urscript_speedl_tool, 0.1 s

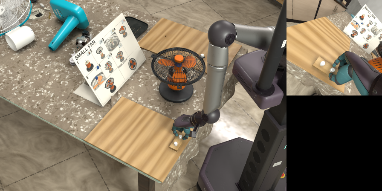R 163 1357 995, 0 100 0, -86 0 51, 13, tips 15 27 124, 15 67 126, 7 43 74, -10 40 66, -22 39 59. Base. Camera 1391, 0 74 68, 100 1 0

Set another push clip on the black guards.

speedl(in_tool([0.004, 0.003, -0.002, 0.00, 0.00, -0.04]), a=5)
rq_move(238)
set_thumb([0.000, 0.000, 0.000])
set_index([0.000, 0.021, -0.004])
set_middle([0.000, 0.000, 0.000])
set_ring([0.000, 0.000, 0.000])
set_little([0.000, 0.000, 0.000])
set_base([0.000, 0.000, 0.00])
